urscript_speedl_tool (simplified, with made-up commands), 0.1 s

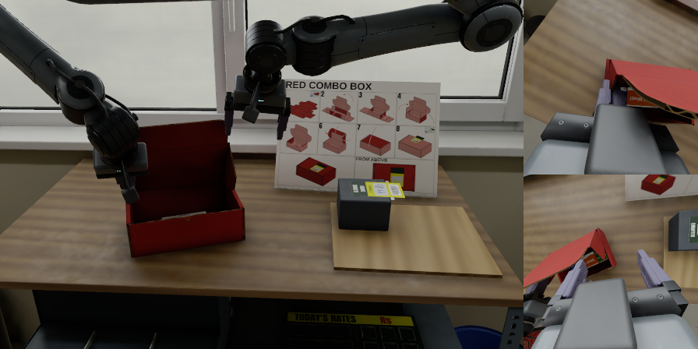R -19 311 930, -12 86 50, 99 12 3, 94. L -284 411 905, -15 73 66, 98 2 21, 7. Base. Camera 561, -1 41 91, 100 1 0

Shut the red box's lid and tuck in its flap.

right: speedl(in_tool([0.040, -0.011, -0.035, -0.05, -0.15, 0.39]), a=5)
right: rq_move(1)
left: speedl(in_tool([0.000, 0.000, 0.000, 0.00, 0.00, 0.00]), a=5)
left: rq_move(254)
set_base([0.000, 0.000, 0.00])
